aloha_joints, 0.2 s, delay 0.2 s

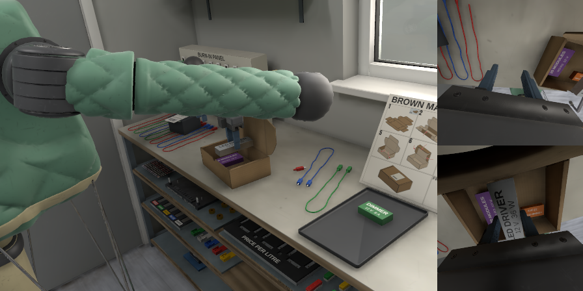R joints 75 27 -95 103 -107 81 -89, 699 16 109, 0 0 -100, -22 -97 0, 42. L joints 46 45 -51 107 62 -101 35, 740 263 152, 0 0 -100, -22 -98 0, 50. Torso joints 778. Base. Camera -112 -1029 699, 53 75 -41, 77 -62 -13
[0.802, 0.788, -0.898, 1.859, 1.080, -1.766, 0.619, 0.46, 1.301, 0.480, -1.667, 1.801, -1.867, 1.407, -1.560, 0.38, 0.778, 0.000, 0.000, 0.000]

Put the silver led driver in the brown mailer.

[0.802, 0.788, -0.898, 1.860, 1.080, -1.766, 0.619, 0.46, 1.231, 0.461, -1.708, 1.735, -1.936, 1.339, -1.582, 0.34, 0.778, 0.000, 0.000, 0.000]
